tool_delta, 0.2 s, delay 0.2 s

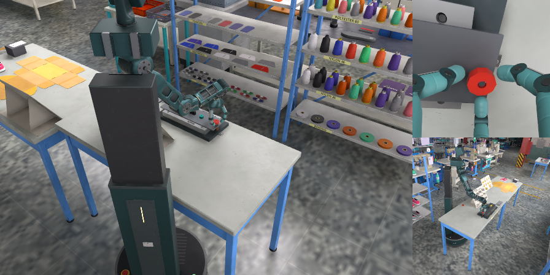R 43 1124 1566, 7 99 -10, 54 -12 -83, 45, tips 0 -31 152, 26 15 153, -26 15 152. Base. Camera 1204, -1 62 78, 100 1 0

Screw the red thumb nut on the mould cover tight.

R501500499500514392501t500500500i500500500m500500500 B500500500
